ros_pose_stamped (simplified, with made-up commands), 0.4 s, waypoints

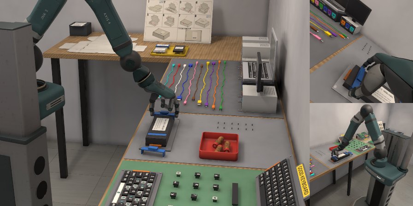R 260 -432 42, 13 4 -99, 21 -98 -1, 49, tips 15 4 125, 15 90 125, 6 45 63. Base. Camera -1256 -999 681, 87 35 -35, 37 -93 0
pose: {position: {x: 0.2605, y: -0.4322, z: 0.0422}, orientation: {x: -0.992, y: -0.103, z: -0.067, w: 0.011}}
gripper: {position: 0.0486}
thumb: {thumb_x: 0.0152, thumb_y: 0.0038, thumb_z: 0.1246}
index: {index_x: 0.0151, index_y: 0.0903, index_z: 0.1254}
middle: {middle_x: 0.0063, middle_y: 0.0446, middle_z: 0.0627}
base: {forward: 0.0000, left: 0.0000, turn_left: 0.000}

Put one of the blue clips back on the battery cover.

pose: {position: {x: 0.2612, y: -0.4354, z: 0.0578}, orientation: {x: -0.992, y: -0.103, z: -0.068, w: 0.009}}
gripper: {position: 0.0551}
thumb: {thumb_x: 0.0153, thumb_y: -0.0012, thumb_z: 0.1246}
index: {index_x: 0.0151, index_y: 0.0943, index_z: 0.1254}
middle: {middle_x: 0.0063, middle_y: 0.0441, middle_z: 0.0652}
